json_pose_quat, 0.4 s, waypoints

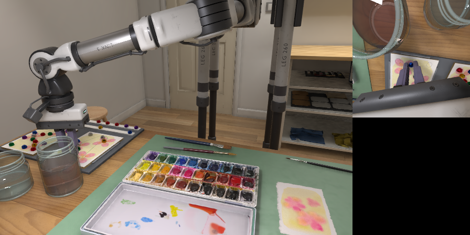R 718 -383 37, -1 0 -100, 27 -96 -1, 13. Base. Camera 1180 48 350, -88 -28 -37, -29 96 -3
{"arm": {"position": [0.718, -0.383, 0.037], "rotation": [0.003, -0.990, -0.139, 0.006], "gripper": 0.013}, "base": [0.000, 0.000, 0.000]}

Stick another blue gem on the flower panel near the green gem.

{"arm": {"position": [0.718, -0.383, 0.032], "rotation": [0.002, -0.990, -0.138, 0.005], "gripper": 0.000}}
